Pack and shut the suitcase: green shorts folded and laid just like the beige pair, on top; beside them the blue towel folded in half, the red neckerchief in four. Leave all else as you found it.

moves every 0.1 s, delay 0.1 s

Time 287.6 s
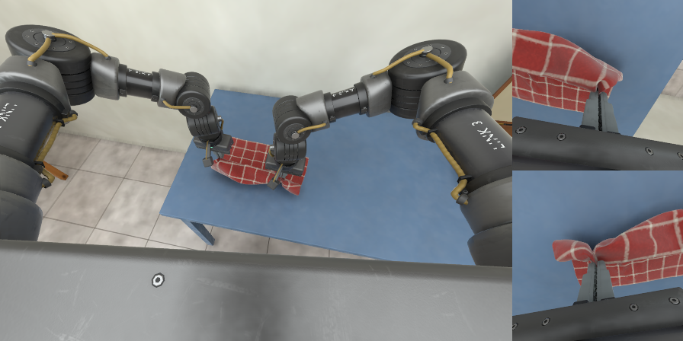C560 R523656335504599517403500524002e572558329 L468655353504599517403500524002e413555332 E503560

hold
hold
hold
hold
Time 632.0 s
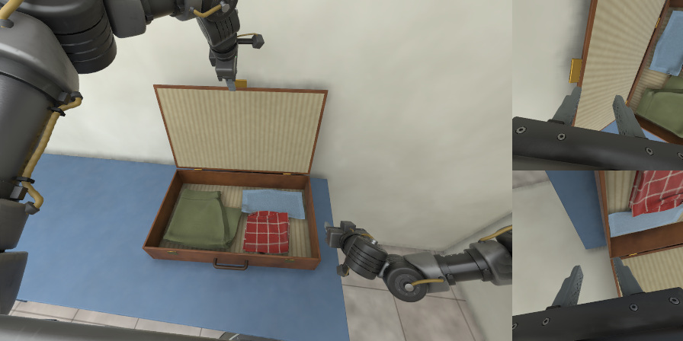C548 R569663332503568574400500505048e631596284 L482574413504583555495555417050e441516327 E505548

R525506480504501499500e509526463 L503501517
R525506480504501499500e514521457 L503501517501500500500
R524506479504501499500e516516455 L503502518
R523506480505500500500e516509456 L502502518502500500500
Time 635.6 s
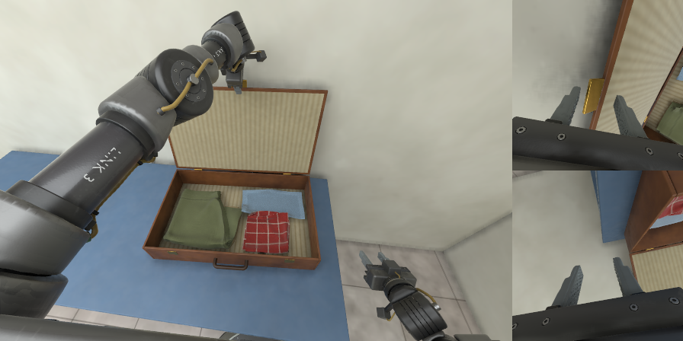C548 R593670312505557582400500506048e644603248 L484589435504578562495562422053e466541329 E505548

L500505502
L499504502501500500500
L500506502501500500500
L500505502e497500501
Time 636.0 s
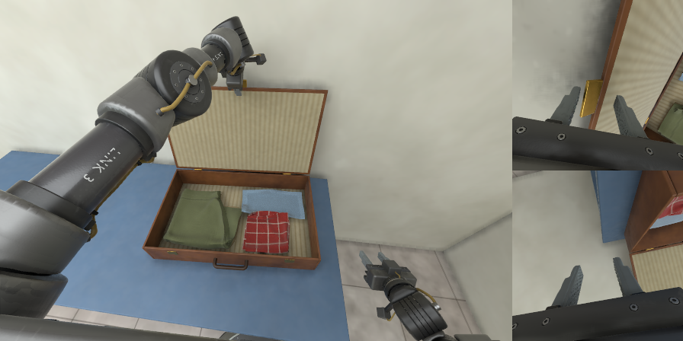C548 R593669312505557582400500506048e644603248 L484591436504578563495563423053e465542329 E505548

L500506502501500500500e497500501
L499505502501500500500
L500505502
L500503501
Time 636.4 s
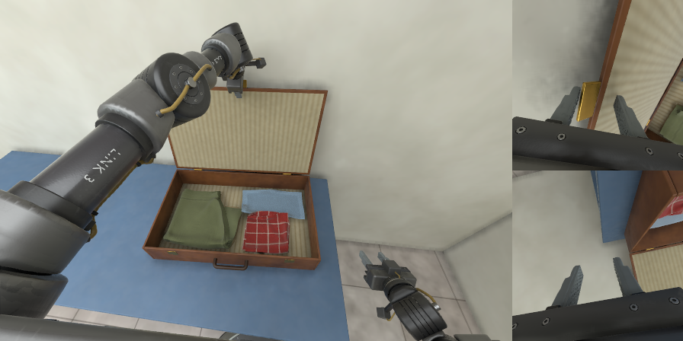C548 R593670312505557582400500506048e644603248 L483593437504577564495564423053e465544330 E505548

hold
hold
hold
L499500498
L499500495500500500497e491488502
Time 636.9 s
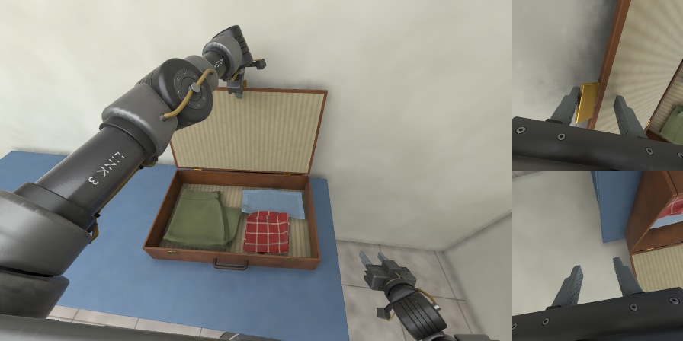C548 R593670312505557582400500506048e644603248 L484594437504577564495564423053e465544329 E505548

L498501494e489488502
L497502493e487491503
L497503493
L498502493
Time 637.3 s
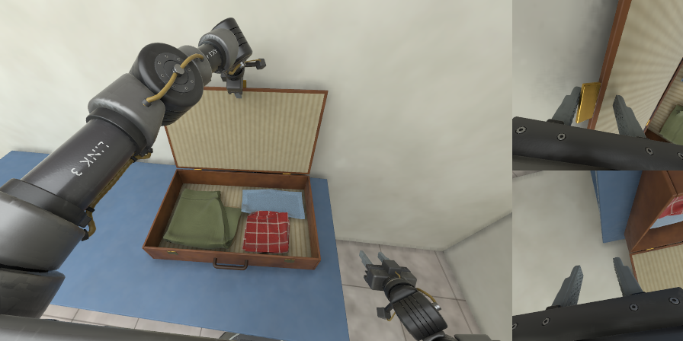C548 R593669312505557582400500506048e644603248 L483593435504576564495565424051e461540330 E505548

L498502493
L498502493
L498502493499500500497
L498502493
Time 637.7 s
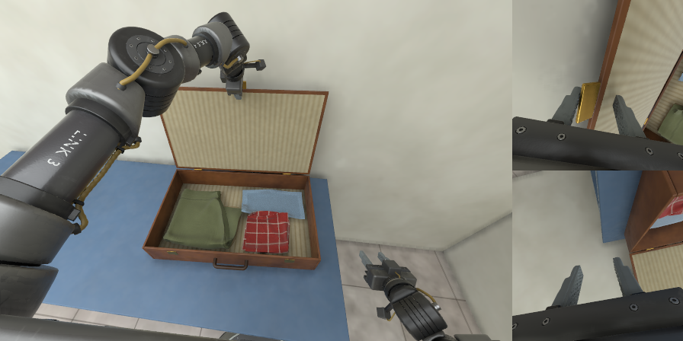C548 R593669312505557582400500506048e644603248 L483593433504576564495565424050e456535331 E505548

L498502493
L498503493
L498503494
L498503494498500500500
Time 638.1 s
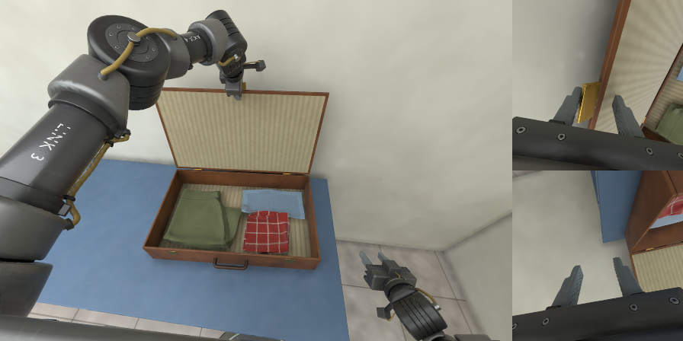C548 R593669312505557582400500506048e644603248 L483592430504576564495565424048e451532331 E505548

L498502493
L498502493498500500497
L498502493
L498502494499500500496
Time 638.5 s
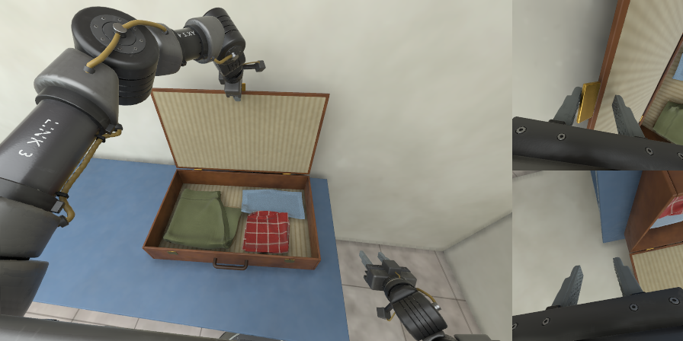C548 R593669312505557582400500506048e644603248 L483592427504577563495564423048e447529331 E505548

L498502493
L498502493
L498502494
L498502494
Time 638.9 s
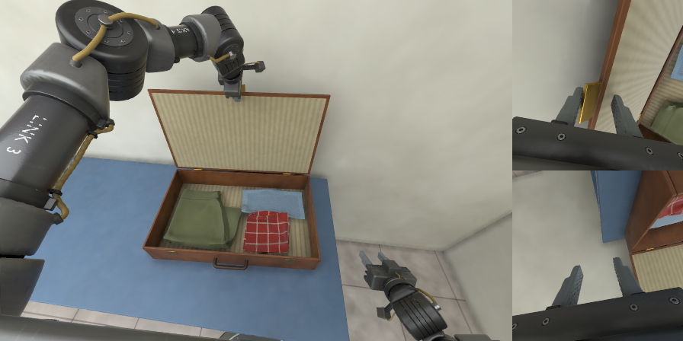C548 R593669312505557582400500506048e644603248 L483591425504577563495564423045e445528331 E505548

L498502494
L498502493499500500497
L498502493
L498502494
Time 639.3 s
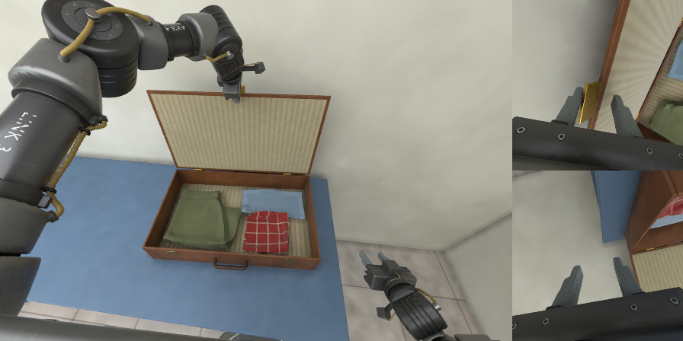C548 R593669312505557582400500506048e644603248 L483591422504577563495563423045e442526330 E505548

L498502494
L498502494
L498502494498500501500
L498502494
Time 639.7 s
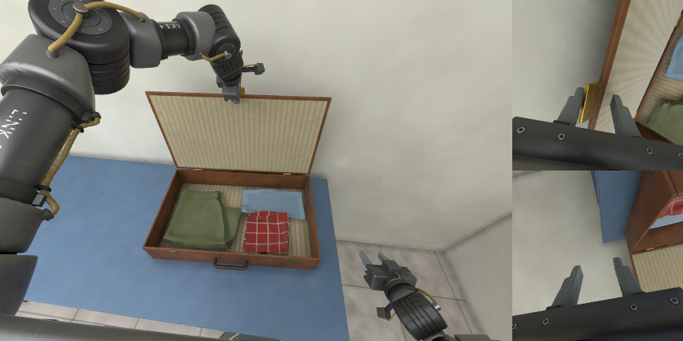C548 R593669312505557582400500506048e644603248 L482591420504577563495563423042e440525330 E505548

L499501494
L499501494
L499501494
L499501494
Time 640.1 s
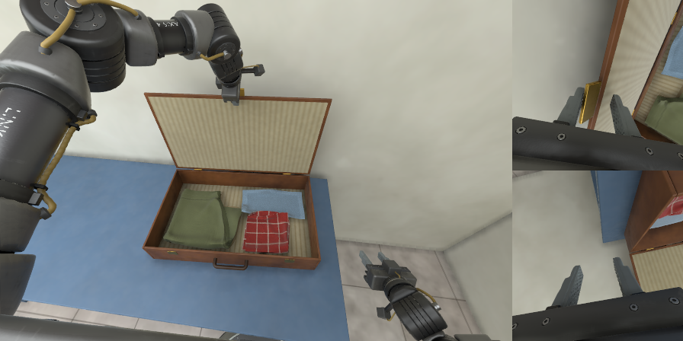C548 R593669312505557582400500506048e644603248 L482591417504578562494562422042e439524330 E505548

L499500493
L499500493499500500497
L499500494
L499500494
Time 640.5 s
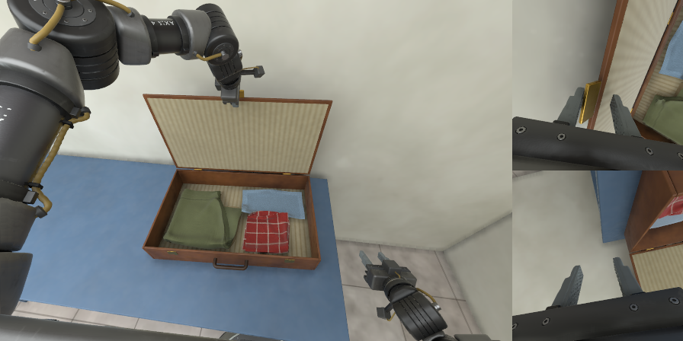C548 R593669312505557582400500506048e644603247 L482591415504579562494562421042e437523330 E505548

L499500493
L499501494
L499500495
L499500494
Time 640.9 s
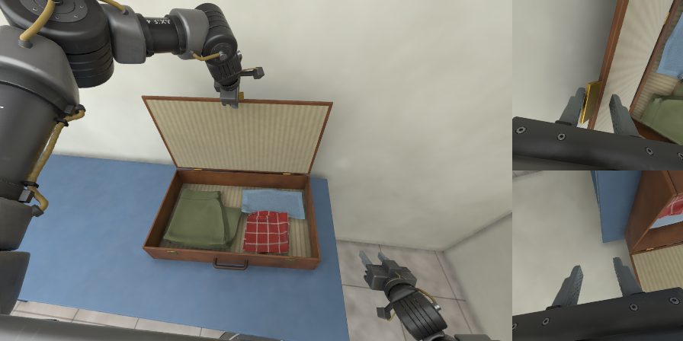C548 R593669312505557582400500506048e644603248 L482591412504579561495561421039e435522329 E505548

L500500494499500500500
L500500494
L500500493
L499500493
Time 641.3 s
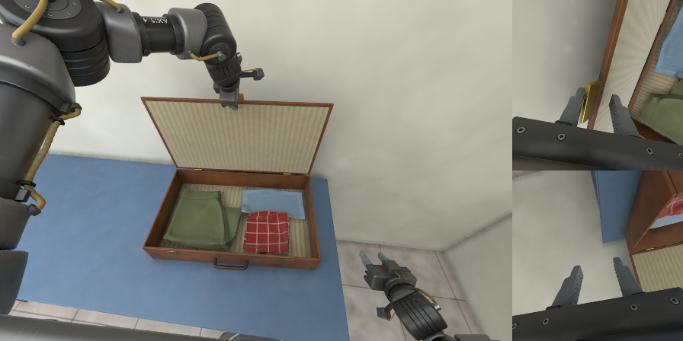C548 R593669312505557582400500506048e644603247 L482592410504579561495561421039e434521329 E505548

L499500494
L499500494499500500497
L499500494
L499501493
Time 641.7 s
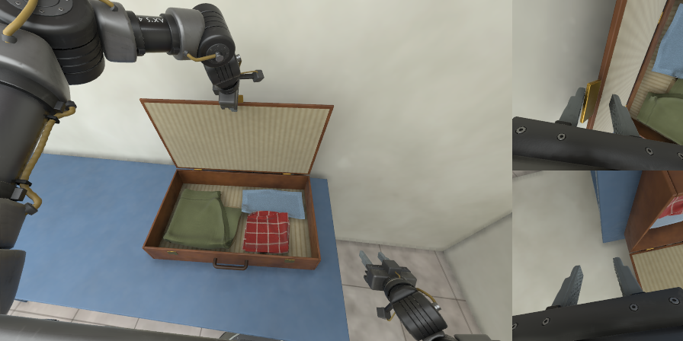C548 R593669312505557582400500506048e644603247 L482591407504580560495560420036e432520329 E505548

L500501493
L500501494
L499501494
L499501494
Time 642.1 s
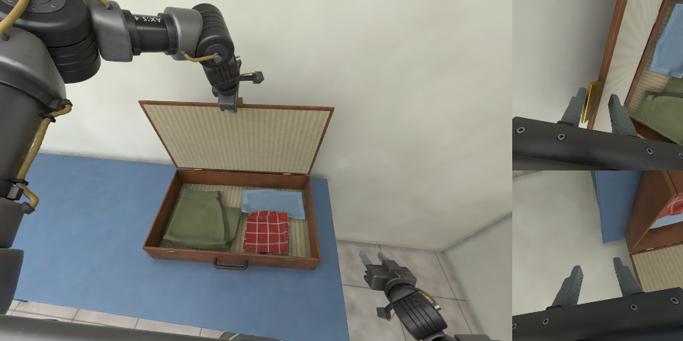C548 R593669312505557582400500506048e644603247 L482592405504580560495560420036e431520328 E505548

L499500494
L500500494
L500500494
L500501494499500500500
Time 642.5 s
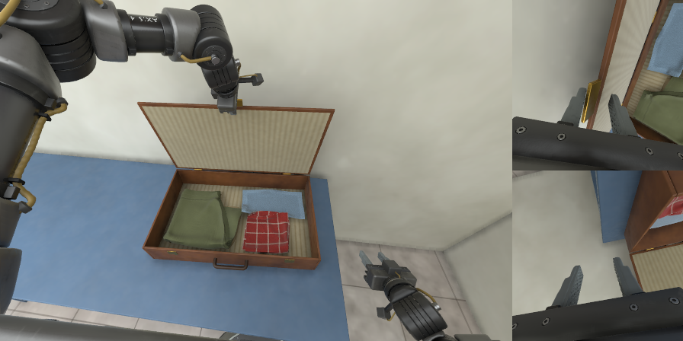C548 R593669312505557582400500506048e644603247 L481592402504580560495560420036e430519328 E505548

L499500494
L499500494500500500497
L499501493
L499501494
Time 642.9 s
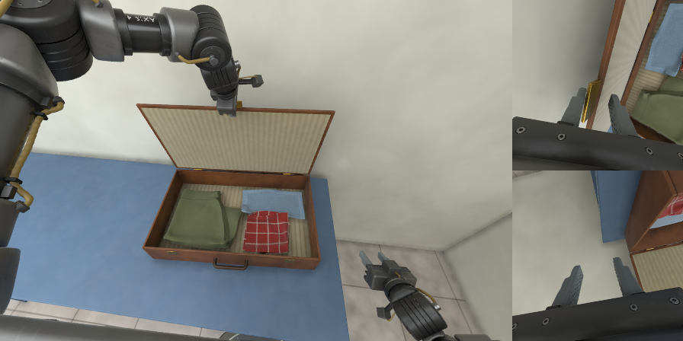C548 R593669312505557582400500506048e644603247 L481592400504580560495560420036e428519328 E505548

L499501494
L499501494
L500501494
L500501494
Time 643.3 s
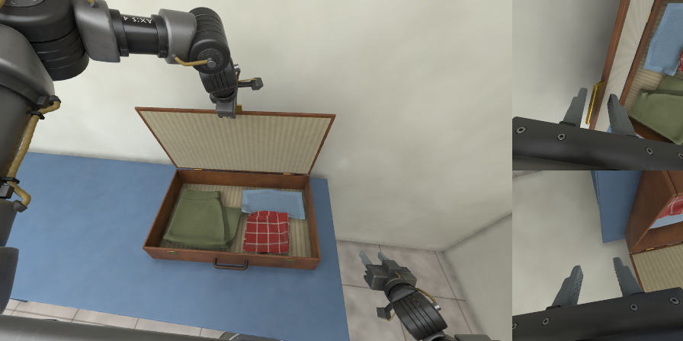C548 R593669312505557582400500506048e644603247 L481593397504580560495560420033e427518328 E505548

L500500495
hold
hold
hold
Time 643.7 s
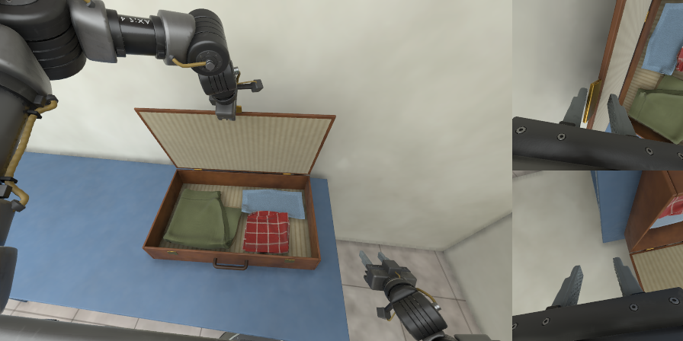C548 R593669312505557582400500506048e644603248 L481593395504580560495560420033e427518327 E505548

hold
hold
hold
L499501496499499500500
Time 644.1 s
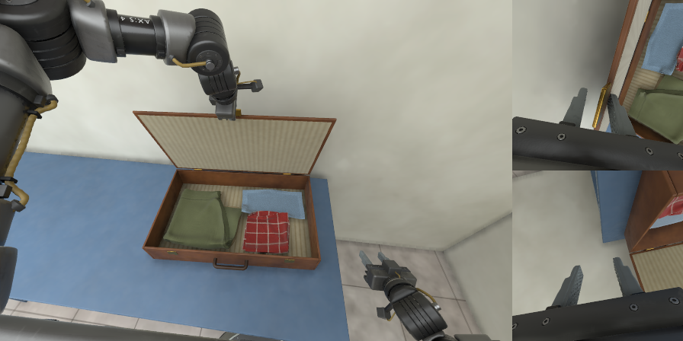C548 R593669312505557582400500506048e644603247 L481593395504580560495560420033e427518327 E505548

L499502491499499500497
L498503485
L498503481
L498505477499500500500
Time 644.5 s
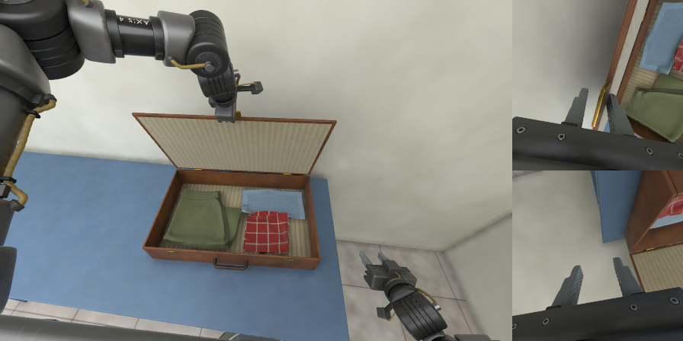C548 R593669312505557582400500506048e644603247 L481594392503581559495559420030e426518327 E505548

L497506474
L497508473
L498509473499500500496e497496498
L499509474
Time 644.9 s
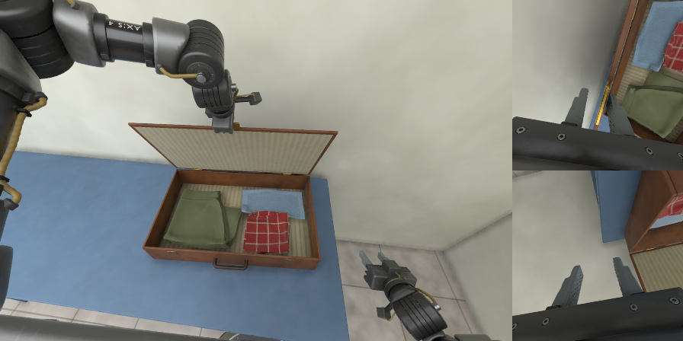C548 R593669312505557582400500506048e644603248 L480596382503581559495559419030e423517327 E505548

L499509474500500500500
L498510474
L498511475501500500500
L498511478
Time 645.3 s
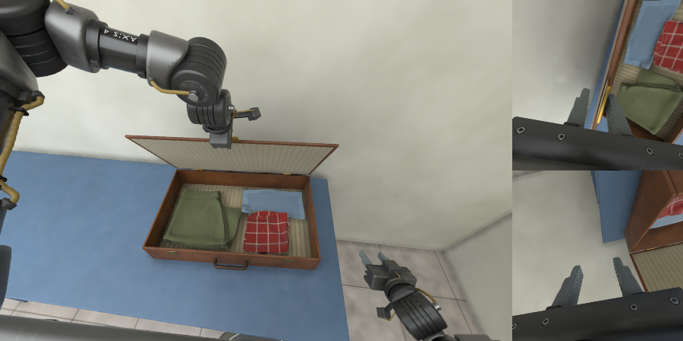C548 R593669312505557582400500506048e644603248 L479601370504581559496559419026e423517326 E505548

L499511481501500500497
L499509485
L500506490
L500502495
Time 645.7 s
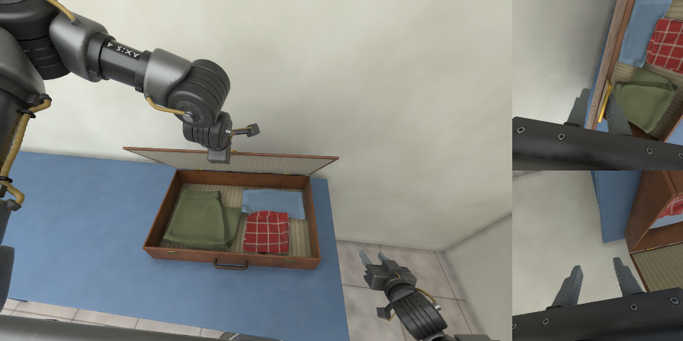C548 R593669312505557582400500506048e644603247 L479604363504580560496560420023e425518327 E505548

L500501498
hold
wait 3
L500500501
L500500502 B499500500
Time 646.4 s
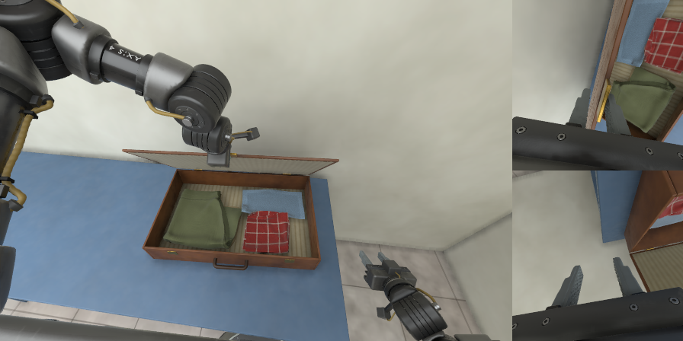C548 R593669312505557582400500506048e644603248 L479605362504580559496560420023e425518327 E505548

L500500504 B497500500
L500500506 B495500500
L500500507 B494500500
L501499508 B493500500
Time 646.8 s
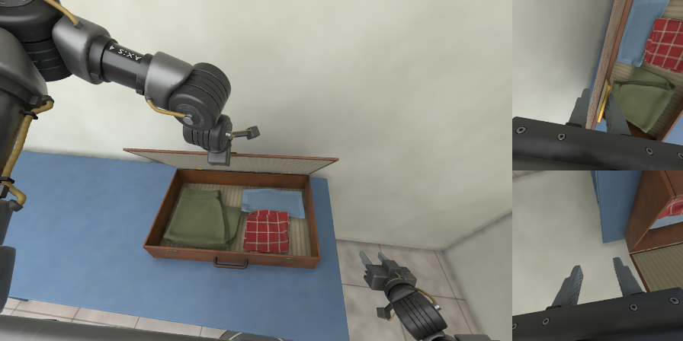C548 R593669312505557582400500506048e644603248 L479605364504580559496559420023e424519327 E505548

L501499509 B491500500
L501499510 B490500500
L501500511 B488500500
L501500512e500500500 B487500500
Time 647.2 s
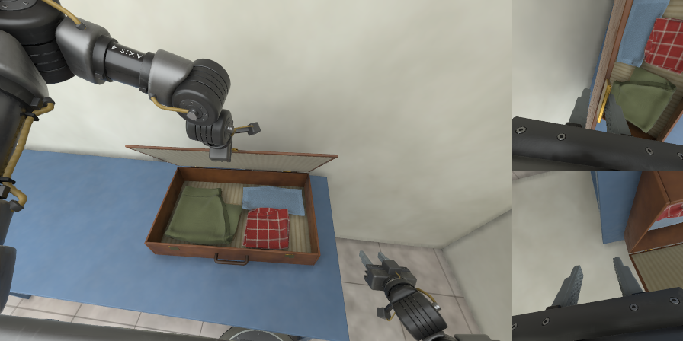C548 R593669312505557582400500506048e644603248 L479605367503580559496559420023e424520328 E505548

L501500514 B486500500
L501499514 B486500500
L501499515 B485500500
L501499516 B484500500
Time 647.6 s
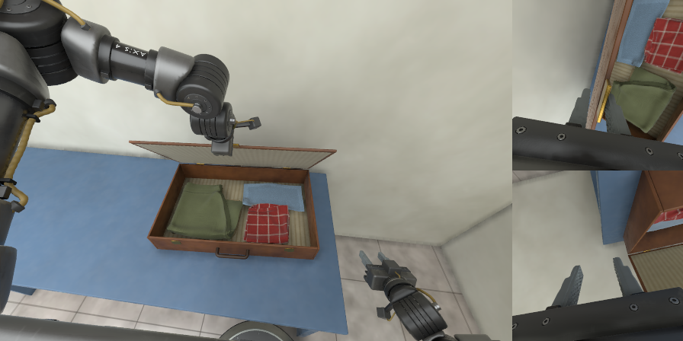C548 R593669312505557582400500506048e644603247 L480605374504580559496559420024e424521328 E505548

L501500517 B483500500
L501500517 B482500500
L501499517 B482500500
L501499517 B482500500
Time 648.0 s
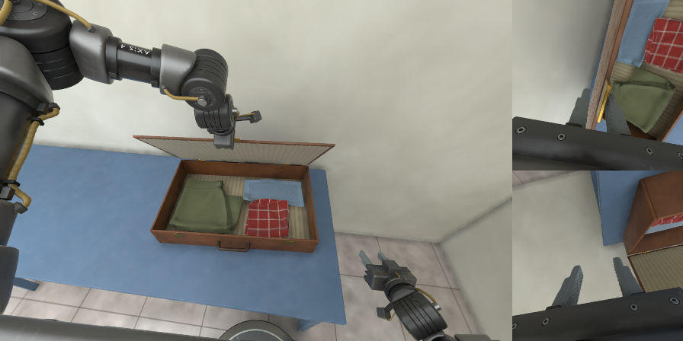C548 R593669312505557582400500506048e644603248 L480605381503580559496559420023e424523329 E505548

L502500517 B483500500
L502500517 B483500500
L501500517 B483500500
L501499517 B483500500
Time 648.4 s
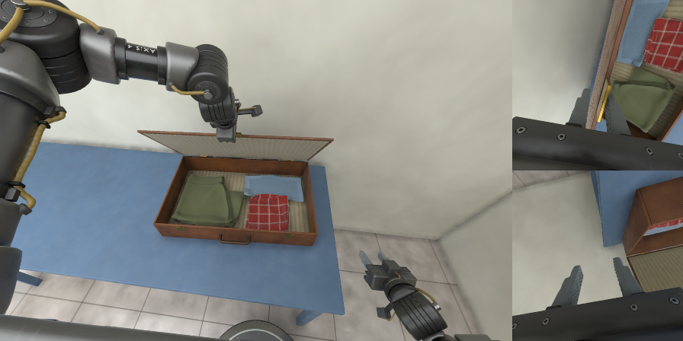C548 R593669312505557582400500506048e644603247 L481605388504580559496559420023e425525329 E505548

L501499516 B484500500
L501499515e507500501 B484500500
L501500514 B485500500
L501499513 B486500500
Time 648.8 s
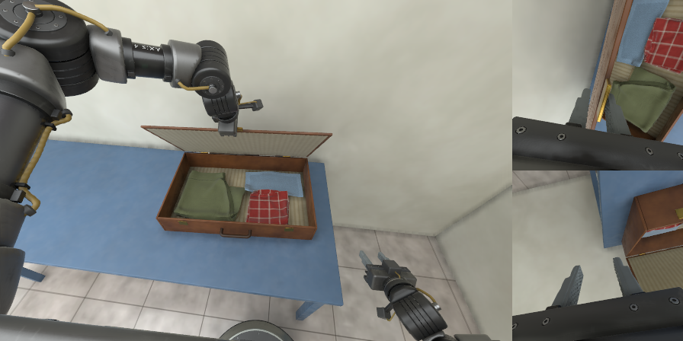C548 R593669312505557582400500506048e644603248 L481605394503580559496559420023e427525330 E505548

L501500513 B488500500
L501500512 B488500500
L501500511 B490500500
L501500509 B491500500
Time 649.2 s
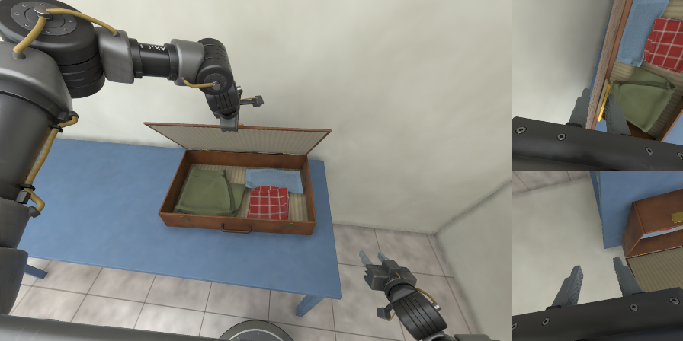C548 R593669312505557582400500506048e644603248 L482605398504580559496559420023e429527331 E505548

L501499508 B493500500
L500499507 B493500500
L500500505 B495500500
L500500503 B497500500
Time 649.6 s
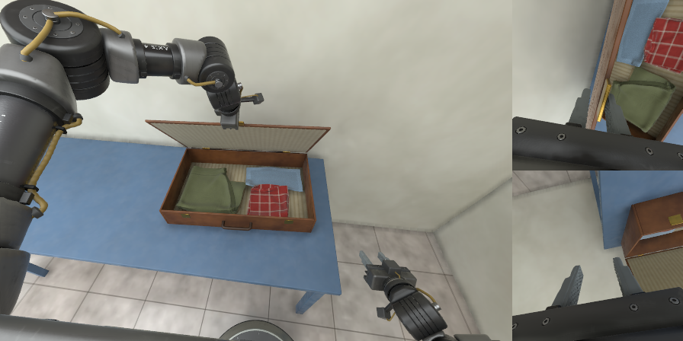C548 R593669312505557582400500506048e644603248 L482605402504580559496559420023e430528331 E505548

hold
hold
L500502498
L499504495501500500500
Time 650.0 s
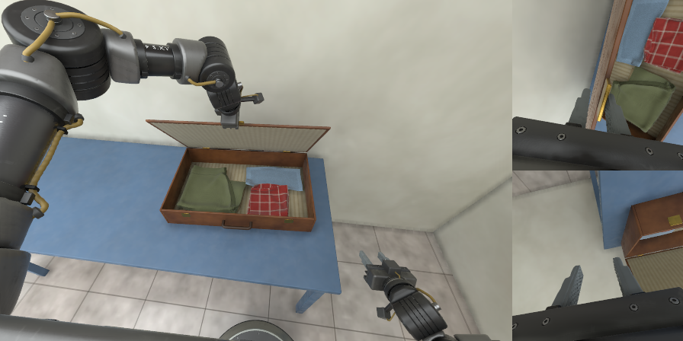C548 R593669312505557582400500506048e644603248 L482605402504580559496560420023e430528331 E505548

L499507491
L499509488502500500500
L498512485503500500500
L498514483503500500500
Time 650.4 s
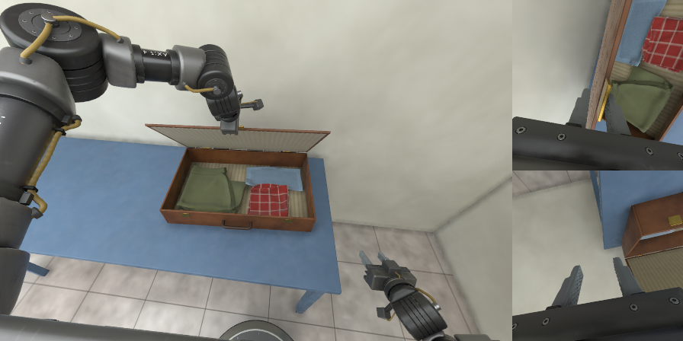C548 R593669312505557582400500506048e644603248 L481609397504579562496562421023e428529331 E505548

L498515483502500500500
L499515483502500500500
L499515483502500500500
L499516483503500500503
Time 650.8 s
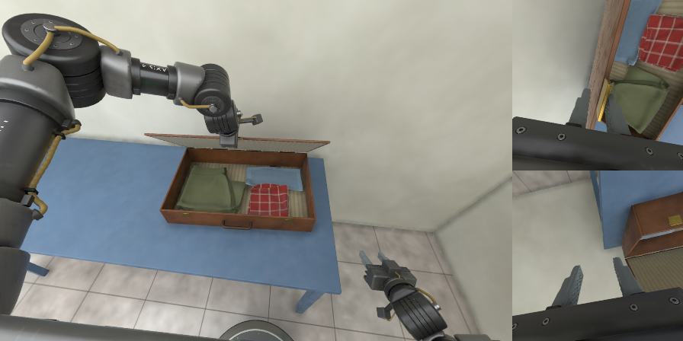C548 R593669312505557582400500506048e644603247 L481615390503577564496564424023e426532332 E505548

L499516484
L499517485502500499500e500506501
L499517485502500499500e502509502
L499517485503500500500e503510502
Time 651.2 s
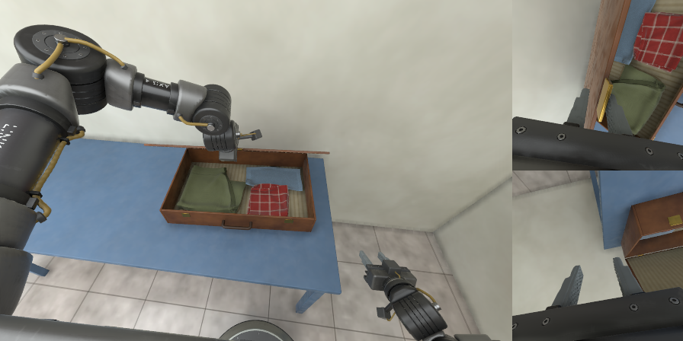C548 R593669312505557582400500506048e644603248 L481621384504575566496567426027e426535332 E505548

L499517486
L499518486502500500500
L499519486502500500500
L499518487503500500500
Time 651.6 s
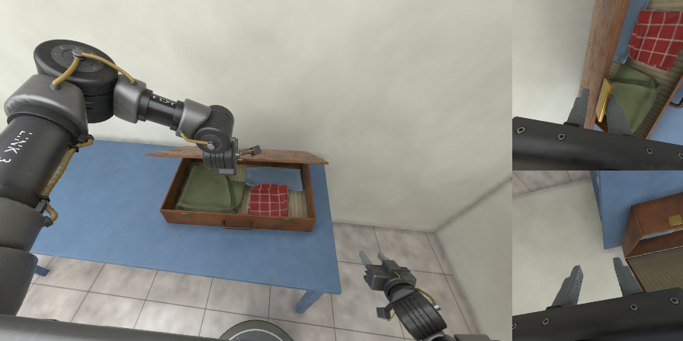C548 R593670312505557582400500506048e644603248 L480629378504572569496569428027e427540333 E505548

L499518488503500500500
L499519488
L499519488502500500500
L499520488503500500500e507515501
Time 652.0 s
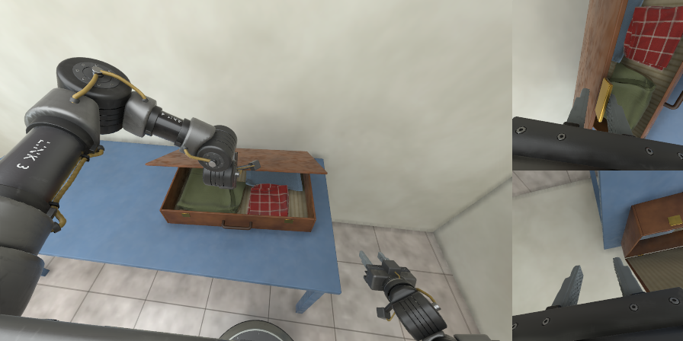C548 R593670312505557582400500506048e644603248 L480637372504570572496572430027e429548334 E505548

L499520489e508516502
L499520490502500500500
L499520490502500500500e500526499
L499520490503500500500e497531498
